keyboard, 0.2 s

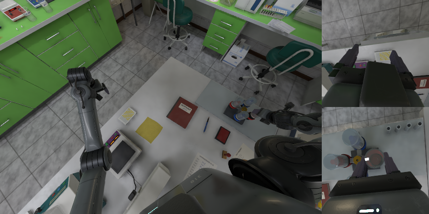R 632 657 210, 28 86 43, 83 1 -56, 47. L -379 586 305, -16 99 7, 84 10 53, 94. Camera 814, 0 93 36, 100 0 0

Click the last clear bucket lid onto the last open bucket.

R> r5 s1 x10
